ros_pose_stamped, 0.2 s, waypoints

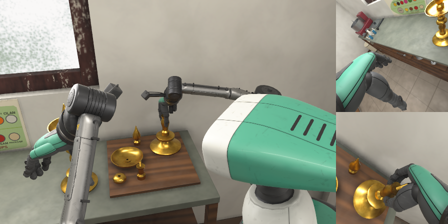R 527 -465 922, -1 0 -100, 55 -83 -1, 28, tips 16 25 125, 24 68 125, 6 69 125, -10 40 59, -21 40 53. L 520 133 1139, 0 0 -100, -100 0 0, 96, tips 15 12 123, 21 -106 124, 4 -106 125, -13 -107 122, -28 -104 102. Base. Camera 143 514 1568, 31 -81 -50, -94 -35 -1
right_pose: {position: {x: 0.5273, y: -0.4651, z: 0.9222}, orientation: {x: -0.957, y: -0.289, z: 0.003, w: 0.002}}
right_gripper: {position: 0.0285}
right_thumb: {thumb_x: 0.0156, thumb_y: 0.0249, thumb_z: 0.1245}
right_index: {index_x: 0.0237, index_y: 0.0678, index_z: 0.1250}
right_middle: {middle_x: 0.0056, middle_y: 0.0689, middle_z: 0.1251}
right_ring: {ring_x: -0.0096, ring_y: 0.0403, ring_z: 0.0587}
right_little: {little_x: -0.0213, little_y: 0.0402, little_z: 0.0532}
left_pose: {position: {x: 0.5202, y: 0.1332, z: 1.1389}, orientation: {x: -0.707, y: 0.707, z: 0.001, w: 0.001}}
left_gripper: {position: 0.0960}
left_thumb: {thumb_x: 0.0151, thumb_y: 0.0120, thumb_z: 0.1231}
left_index: {index_x: 0.0211, index_y: -0.1057, index_z: 0.1242}
left_middle: {middle_x: 0.0040, middle_y: -0.1062, middle_z: 0.1253}
left_ring: {ring_x: -0.0125, ring_y: -0.1069, ring_z: 0.1215}
left_little: {little_x: -0.0281, little_y: -0.1044, little_z: 0.1022}
base: {forward: 0.0000, left: 0.0000, turn_left: 0.000}

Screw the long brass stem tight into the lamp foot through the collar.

right_pose: {position: {x: 0.5276, y: -0.4653, z: 0.9228}, orientation: {x: -0.998, y: -0.070, z: 0.002, w: -0.001}}
right_gripper: {position: 0.0272}
right_thumb: {thumb_x: 0.0146, thumb_y: 0.0249, thumb_z: 0.1245}
right_index: {index_x: 0.0237, index_y: 0.0688, index_z: 0.1250}
right_middle: {middle_x: 0.0056, middle_y: 0.0699, middle_z: 0.1251}
right_ring: {ring_x: -0.0097, ring_y: 0.0403, ring_z: 0.0599}
right_little: {little_x: -0.0212, little_y: 0.0402, little_z: 0.0544}
left_pose: {position: {x: 0.5202, y: 0.1331, z: 1.1379}, orientation: {x: -0.707, y: 0.707, z: 0.002, w: 0.001}}
base: {forward: -0.0003, left: 0.0000, turn_left: 0.000}
